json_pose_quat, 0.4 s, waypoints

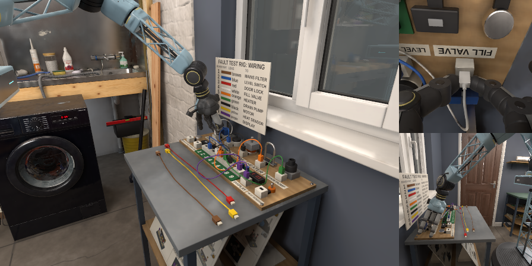R 867 199 60, 35 4 -93, -5 100 2, 9, tips 0 -19 175, 30 94 177, 0 14 177, -30 98 175. Base. Camera 354 -707 447, 40 84 -36, 90 -44 -2
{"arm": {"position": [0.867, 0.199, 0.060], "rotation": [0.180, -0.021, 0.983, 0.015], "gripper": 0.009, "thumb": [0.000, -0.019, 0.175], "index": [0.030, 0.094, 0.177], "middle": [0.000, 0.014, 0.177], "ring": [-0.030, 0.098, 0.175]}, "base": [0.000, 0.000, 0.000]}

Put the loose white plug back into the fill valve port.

{"arm": {"position": [0.867, 0.200, 0.060], "rotation": [0.179, -0.021, 0.984, 0.015], "gripper": 0.019, "thumb": [0.000, -0.024, 0.176], "index": [0.030, 0.123, 0.158], "middle": [0.000, 0.022, 0.178], "ring": [-0.030, 0.122, 0.160]}}
